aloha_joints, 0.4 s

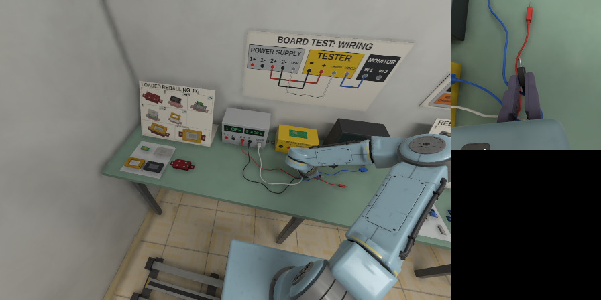R joints 41 68 58 121 -141 109 -59, 518 -114 67, 17 -64 -75, -97 -26 0, 10. Torso joints 524. Base. Camera 16 200 748, 64 13 -76, 20 -98 0
[0.710, 1.194, 1.014, 2.120, -2.465, 1.897, -1.038, 0.14, 0.524, 0.000, 0.000, 0.000]

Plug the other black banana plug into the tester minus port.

[0.664, 1.177, 1.024, 2.150, -2.547, 1.794, -1.155, 0.08, 0.524, 0.000, 0.000, 0.000]
